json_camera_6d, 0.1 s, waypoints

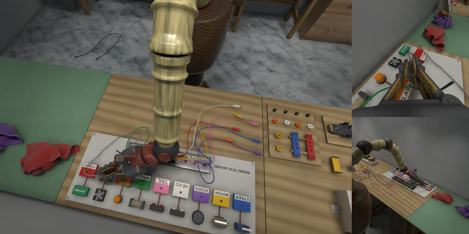R -260 211 590, -83 42 36, -28 -88 39, 11. Base. Camera 680, -1 -42 -91
{"arm": {"position": [-0.260, 0.211, 0.590], "rotation": [-0.481, -0.218, -0.849, -0.282, -0.879, 0.386], "gripper": 0.011}, "base": [0.000, 0.000, 0.000]}

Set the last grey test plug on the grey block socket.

{"arm": {"position": [-0.260, 0.210, 0.590], "rotation": [-0.488, -0.234, -0.841, -0.283, -0.869, 0.406], "gripper": 0.000}, "base": [0.000, 0.000, -0.001]}
